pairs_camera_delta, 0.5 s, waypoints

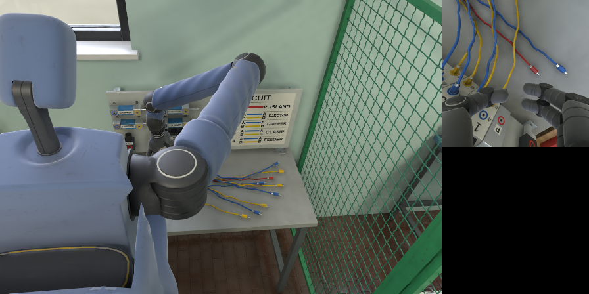R -282 50 1622, -2 60 80, -72 55 -42, 23, tips 0 -23 159, 15 22 160, -15 22 160. Base. Camera 1289, 5 -74 -68

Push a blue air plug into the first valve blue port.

position x=-33 y=+75 z=-13 rotation rx=-2.8 ry=-26.0 rz=-19.2 thumb thumb_x=+0 thumb_y=+0 thumb_z=-1 index index_x=+0 index_y=+0 index_z=+0 middle middle_x=+0 middle_y=+0 middle_z=+0
